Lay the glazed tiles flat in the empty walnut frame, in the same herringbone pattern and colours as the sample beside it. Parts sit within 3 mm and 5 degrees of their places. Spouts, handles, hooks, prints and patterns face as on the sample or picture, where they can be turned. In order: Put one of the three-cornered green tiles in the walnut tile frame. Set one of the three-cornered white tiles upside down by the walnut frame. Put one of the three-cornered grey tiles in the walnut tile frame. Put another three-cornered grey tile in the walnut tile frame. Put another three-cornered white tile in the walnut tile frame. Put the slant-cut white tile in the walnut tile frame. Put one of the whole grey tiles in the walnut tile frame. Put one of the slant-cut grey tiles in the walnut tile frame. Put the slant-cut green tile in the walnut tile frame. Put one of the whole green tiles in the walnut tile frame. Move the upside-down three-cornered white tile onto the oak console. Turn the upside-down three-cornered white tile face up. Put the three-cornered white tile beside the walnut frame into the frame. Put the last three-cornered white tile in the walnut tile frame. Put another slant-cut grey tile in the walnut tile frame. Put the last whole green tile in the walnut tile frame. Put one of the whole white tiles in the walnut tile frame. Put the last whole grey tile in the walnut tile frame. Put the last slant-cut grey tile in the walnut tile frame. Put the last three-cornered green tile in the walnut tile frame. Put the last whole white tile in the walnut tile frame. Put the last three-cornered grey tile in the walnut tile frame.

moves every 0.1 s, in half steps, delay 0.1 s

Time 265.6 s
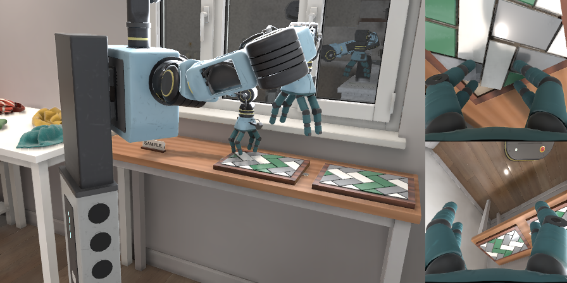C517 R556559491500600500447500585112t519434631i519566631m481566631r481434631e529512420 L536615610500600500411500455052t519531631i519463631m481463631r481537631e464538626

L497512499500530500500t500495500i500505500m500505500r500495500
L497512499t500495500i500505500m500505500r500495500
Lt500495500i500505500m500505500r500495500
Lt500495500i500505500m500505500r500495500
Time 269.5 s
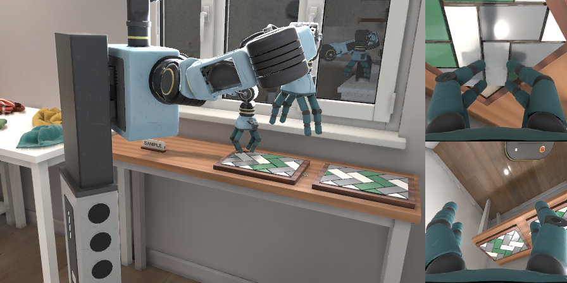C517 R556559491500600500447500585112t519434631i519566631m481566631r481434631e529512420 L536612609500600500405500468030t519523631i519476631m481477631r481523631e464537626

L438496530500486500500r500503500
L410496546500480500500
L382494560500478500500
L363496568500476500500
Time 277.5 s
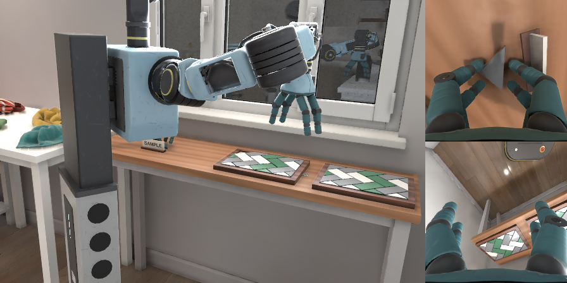C517 R556559492500600500447500585112t519434631i519566631m481566631r481434631e529512421 L451622653500600500431500427036t519526631i519474631m481474631r481526631e387535628

hold
hold
L499500498
hold
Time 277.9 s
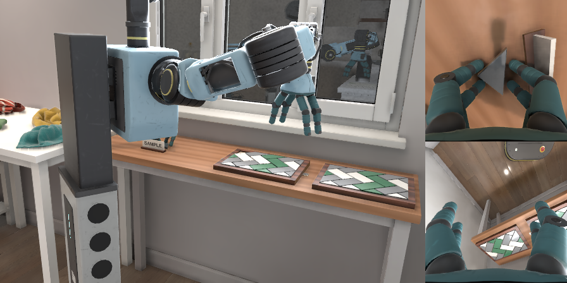C517 R556559492500600500447500585112t519434631i519566631m481566631r481434631e529512421 L451623653500600500431500427036t519526631i519474631m481474631r481526631e387535628

hold
Lt500489500i500506500m500510500r500489500
Lt500498500i500503500m500502500r500498500
Lt500495498i500509498m500508498r500493498
Lt500493497i500514496m500512496r500489496
Lt500495499i500508498m500508498r500493498
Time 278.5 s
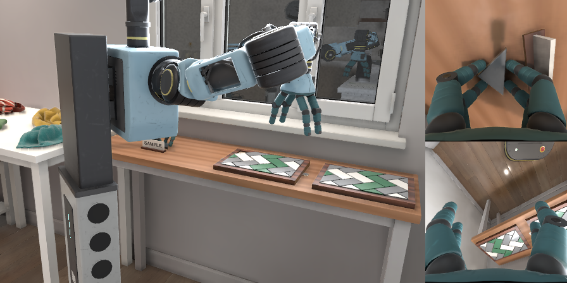C517 R556559492500600500447500585112t519434631i519566631m481566631r481434631e529512421 L451623653500600500431500427025t519521630i519479631m481479631r481521630e387535628

Lt500495499i500507498m500507498r500493498
Li500507498m500507498r500492498
Li500508498m500508498
Lt500495499
hold
L499496498t500494498i500509497r500491497
L499490498m500509497
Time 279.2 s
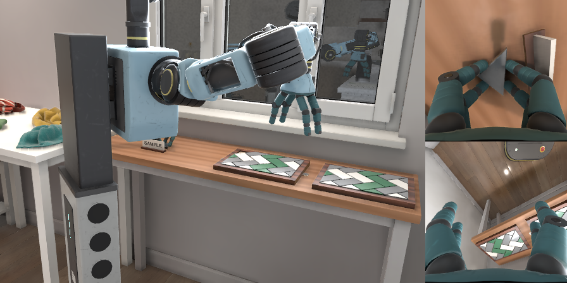C517 R556559492500600500447500585112t519434631i519566631m481566631r481434631e529512421 L451623653500600500431500427023t519520631i519481631m481480630r481520630e387535628

L505478497500496500500
L516464494499490498500i500510497m500510497
L540458488497480499500r500490498
L569458477497470499500
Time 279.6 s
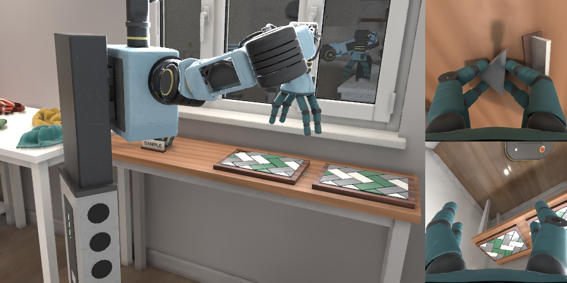C517 R556559492500600500447500585112t519434631i519566631m481566631r481434631e529512421 L453619652500600500434500425023t519520630i519481631m481480630r481520630e387534628

L600466469494460499500t500494498r500490497
L621474462494456499500t500493498i500511496m500511496r500489496
L633482458494454499500i500512496
L638490455494454499500e621500539
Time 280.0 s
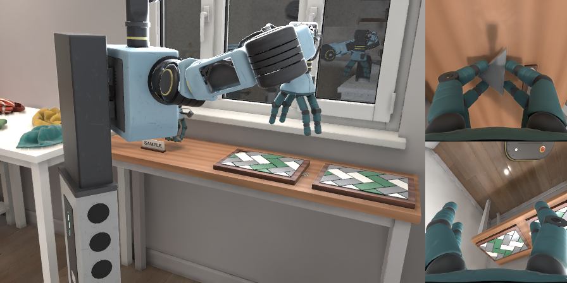C517 R556559492500600500447500585112t519434631i519566631m481566631r481434631e529512421 L470614647501600497453498412022t519520630i519481631m481480630r481519630e401535635

L640496454494454499500
L641496455494454499500
L640498457496454501500
L638498455496454501500
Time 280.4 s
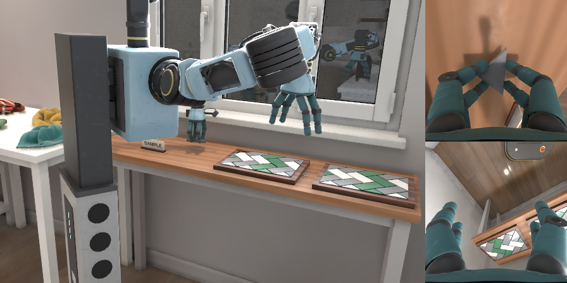C517 R556559492500600500447500585112t519434631i519566631m481566631r481434631e529512420 L495613640501600494479494402022t519520630i519481631m481481630r481519630e424536639

L640498454496454501500
L641498455494454499500
L635498457494454499500
L623496461496454501500
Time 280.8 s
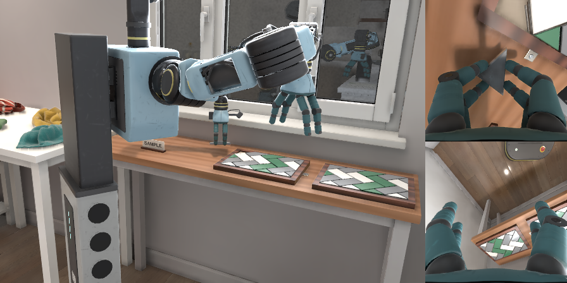C517 R556559492500600500447500585112t519434631i519566631m481566631r481434631e529512420 L519613632502600491506490401022t519520630i519481631m481481630r481519630e447538635

L600494469497460499500
L569496477497468499500
L540496488499478498500
L517498496
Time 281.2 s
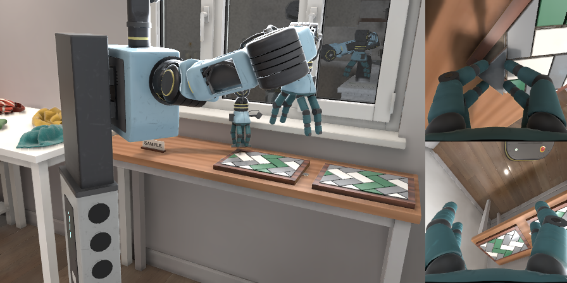C517 R557559491500600500447500585112t519434631i519566631m481566631r481434631e529512420 L536613626503599489529488405022t519519630i519481630m481481630r481519630e460540629

hold
hold
hold
hold
hold
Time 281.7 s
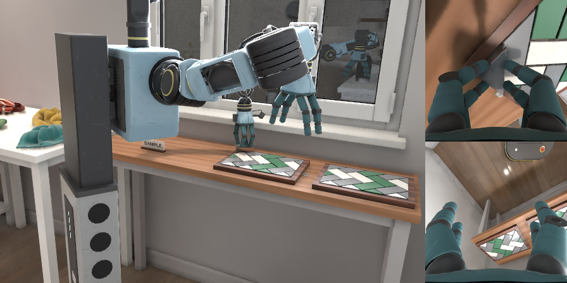C517 R556559491500600500447500585112t519434631i519566631m481566631r481434631e529512420 L537613626504599489532488406022t519519630i519481630m481481630r481519630e460540628

hold
L496498501
hold
L497498502
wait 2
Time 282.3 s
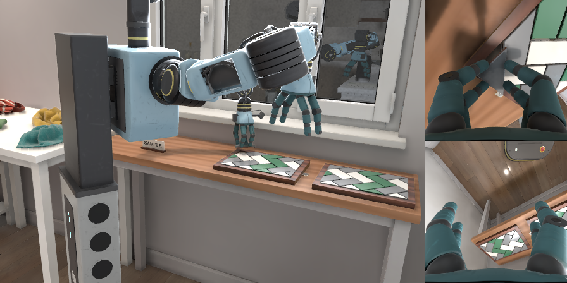C517 R556559491500600500447500585112t519434631i519566631m481566631r481434631e529512420 L537613626504599489532488406022t519519630i519481630m481481630r481519630e460540628

hold
L497508499
L497516499
L497524499
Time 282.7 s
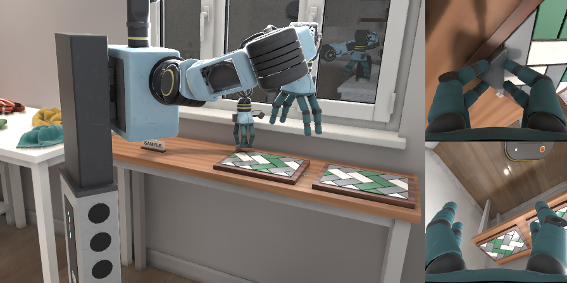C517 R556559491500600500447500585112t519434631i519566631m481566631r481434631e529512420 L537614626504599489532488406022t519519630i519481630m481481630r481519630e460540628

L497524499
L497520499
L497514499
hold
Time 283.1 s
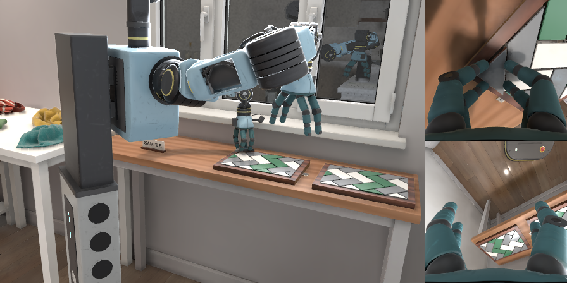C517 R556559492500600500447500585112t519434631i519566631m481566631r481434631e529512420 L537618626504599489532488406022t519519630i519481630m481481630r481519630e461542628

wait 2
Lt500495499i500508497m500508498r500492497
L497498499497500499500t500498499i500503499m500503499r500497499
Lt500501500i500499500m500499500r500501500
Lt500503500i500497500m500497500r500503500
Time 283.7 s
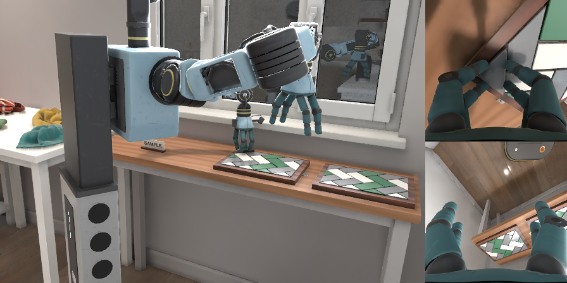C517 R556559491500600500447500585112t519434631i519566631m481566631r481434631e529512420 L537618626504599488532487406023t519520630i519480631m481480630r481520630e461542628

L497498499500500500500
hold
Lt500501500i500498500m500498500r500501500
Lt500502500i500498500r500501500
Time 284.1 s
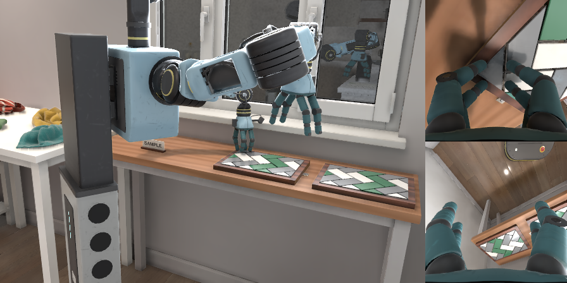C517 R556559491500600500447500585112t519434631i519566631m481566631r481434631e529512420 L537618626504599488532487406031t519524631i519477631m481476631r481524631e461542628

Lt500502501m500498501r500502501
hold
L497500499i500499501
hold
L497498499i500499500
L497492499
L496484498
L491470490e493476507
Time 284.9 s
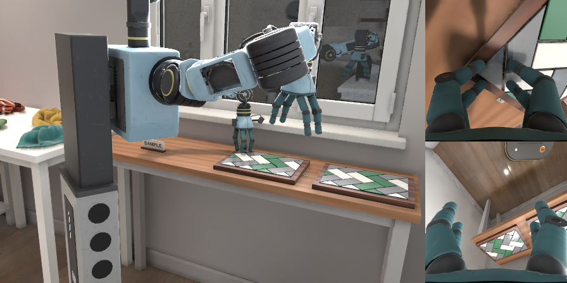C517 R556559492500600500447500585112t519434631i519566631m481566631r481434631e529512420 L537617626504599488532487406033t519525631i519475631m481476631r481525631e461542628

L481456479503500501500e483468514
L463432455506500501500
L446412430507500503500
L427406407507500503500
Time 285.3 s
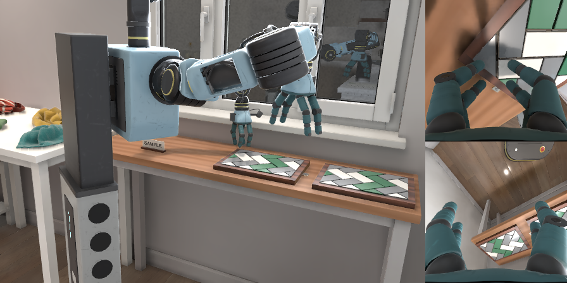C517 R556559492500600500447500585112t519434631i519566631m481566631r481434631e529512420 L532607620504599491532490406033t519525631i519475631m481476631r481525631e455535632

L416414393508500504500
L410430385508500504500
L410442385508500504500
L415458391506500506500
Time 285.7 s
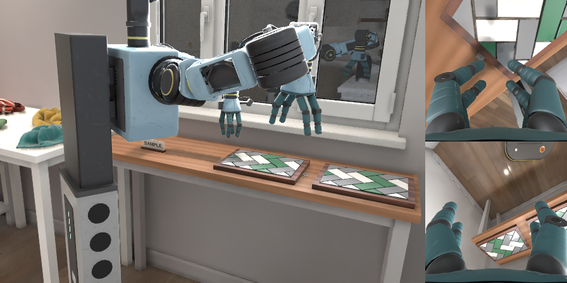C517 R556559491500600500447500585112t519434631i519566631m481566631r481434631e529512420 L518594601503600496532496405033t519525631i519475631m481476631r481525631e447528635

L425468403506500506500e501474497
L444478427
L459486450503500505500
L478492474
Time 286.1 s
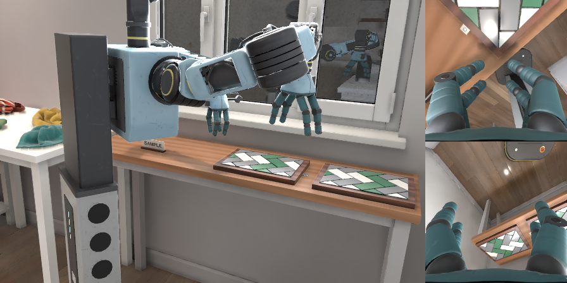C517 R556559491500600500447500585112t519434631i519566631m481566631r481434631e529512420 L507589587501600500532500405033t519525631i519475631m481476631r481525631e447524635

hold
hold
L497500499
hold
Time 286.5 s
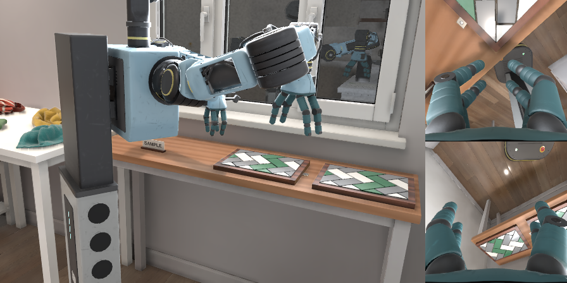C517 R556559491500600500447500585112t519434631i519566631m481566631r481434631e529512420 L506589586499600500532500405033t519525631i519475631m481476631r481525631e448524634

hold
hold
hold
hold
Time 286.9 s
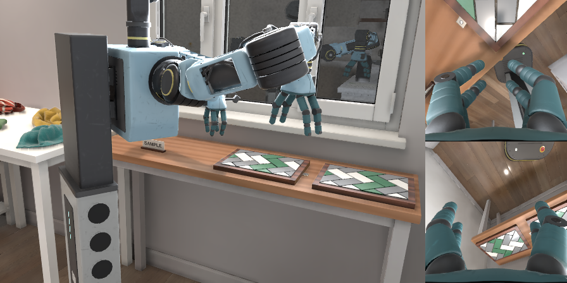C517 R556559491500600500447500585112t519434631i519566631m481566631r481434631e529512420 L506589586499600500532500405033t519525631i519475631m481476631r481525631e448524634

hold
hold
hold
hold
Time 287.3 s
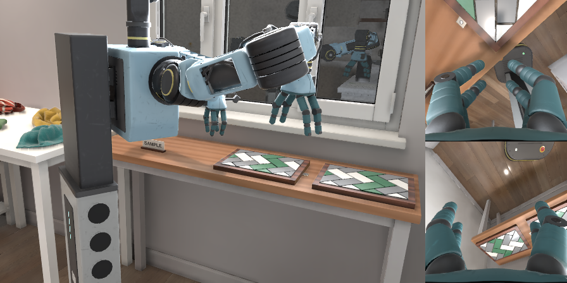C517 R556559491500600500447500585112t519434631i519566631m481566631r481434631e529512420 L506589586499600500532500405033t519525631i519475631m481476631r481525631e448524634

done
